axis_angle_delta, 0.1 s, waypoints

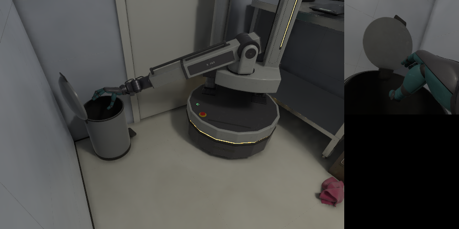R 418 -734 380, 66 -41 -62, 24 -67 70, 83, tips 15 -2 122, 21 95 122, 4 97 123, -13 97 120, -28 93 103. Camera 1228 -55 1095, -74 -23 -64, -30 96 0

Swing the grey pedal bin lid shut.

position: 1.4 -1.0 5.7; rotation: -0.59 0.77 0.26 5.8; gripper: 5.8; thumb: 0.0 1.4 0.0; index: 0.0 -1.4 0.2; middle: 0.0 -1.4 0.0; ring: 0.0 -1.3 -0.1; little: 0.0 -0.9 0.3
